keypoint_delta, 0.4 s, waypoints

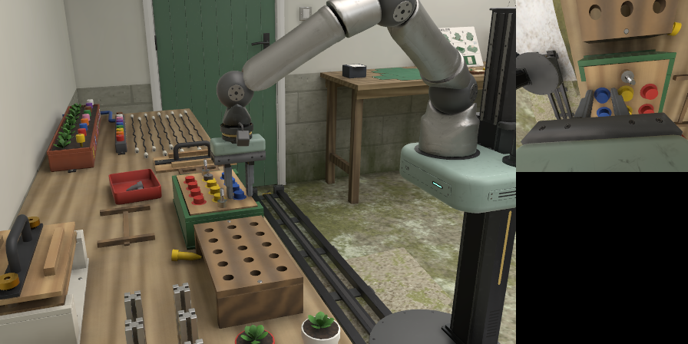R -51 396 1006, 0 100 0, -96 0 -27, 33. Camera 486, -1 33 94, 100 3 0

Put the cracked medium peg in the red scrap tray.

R500490501
